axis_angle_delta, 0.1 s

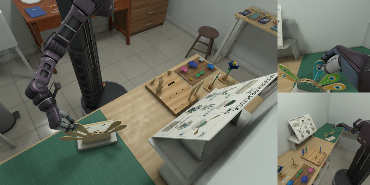R 118 -685 181, 72 6 -69, 24 -95 17, 0, tips 13 33 103, 20 44 105, 5 43 105, -8 35 47, -18 35 42. Base. Camera 370 -958 791, -2 63 -78, 99 13 8

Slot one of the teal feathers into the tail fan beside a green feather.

position: 0.3 0.1 -0.8; rotation: 0.49 0.80 0.35 0.2; thumb: 0.6 3.6 -2.6; index: -0.5 -1.9 -1.1; middle: -0.3 -2.2 -1.6; ring: 0.0 -0.1 0.1; little: 0.0 0.0 0.0
base: 0.0 0.0 0.0
